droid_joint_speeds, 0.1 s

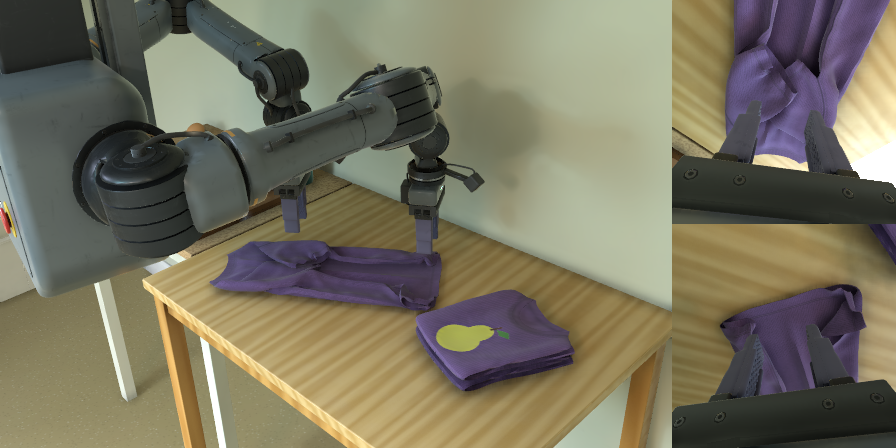R joints 96 2 -113 59 -73 16 17, 586 -39 91, 0 -1 -100, -76 -65 0, 46. L joints 106 31 -114 117 -70 6 -49, 409 141 116, -1 1 -100, -68 -73 0, 47. Torso joints 523. Base. Camera -162 -980 777, 45 76 -47, 85 -53 -5

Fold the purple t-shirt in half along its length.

[0.01, 0.25, 0.06, 0.46, 0.06, -0.15, 0.76, 0.54, -0.08, 0.00, -0.03, 0.02, 0.07, -0.13, 0.06, 0.53, 0.018, 0.000, 0.000, 0.00]
